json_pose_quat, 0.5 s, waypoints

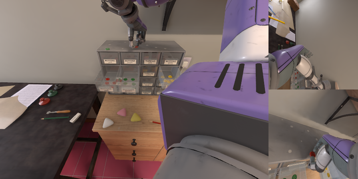R 440 -414 348, 0 -3 -100, 14 -99 3, 10, tips 18 29 107, 18 63 108, 6 45 64, -10 42 57. L 315 72 598, 30 -95 10, -91 -25 34, 96, tips 15 12 123, 21 -106 124, 4 -106 125, -13 -107 122. Camera 103 -60 498, 52 -53 -67, -71 -71 0
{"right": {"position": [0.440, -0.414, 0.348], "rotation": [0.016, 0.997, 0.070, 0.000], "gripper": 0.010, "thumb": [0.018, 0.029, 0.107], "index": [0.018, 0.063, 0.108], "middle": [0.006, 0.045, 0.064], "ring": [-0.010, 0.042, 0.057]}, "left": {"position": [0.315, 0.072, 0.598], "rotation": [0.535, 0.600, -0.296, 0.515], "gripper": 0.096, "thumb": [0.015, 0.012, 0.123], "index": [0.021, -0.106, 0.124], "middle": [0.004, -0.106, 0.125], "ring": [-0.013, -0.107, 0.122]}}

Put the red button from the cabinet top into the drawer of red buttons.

{"right": {"position": [0.485, -0.254, 0.331], "rotation": [0.003, 0.944, 0.331, -0.012], "gripper": 0.000, "thumb": [0.018, 0.032, 0.105], "index": [0.018, 0.058, 0.106]}}
